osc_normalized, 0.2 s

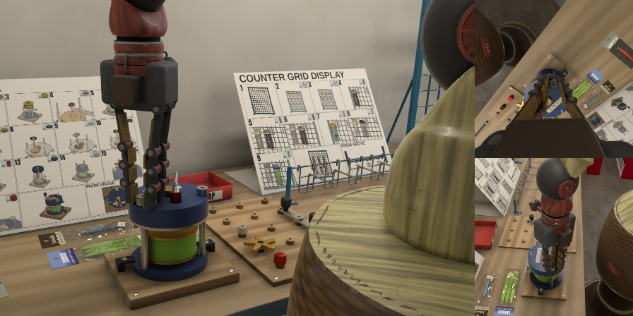R 441 -67 153, 0 1 -100, 99 10 0, 22. Camera 84 472 385, 36 -89 -28, -93 -38 2

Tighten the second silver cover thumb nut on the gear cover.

[-0.001, 0.003, -0.003, -0.002, 0.001, 0.642, 0.87]
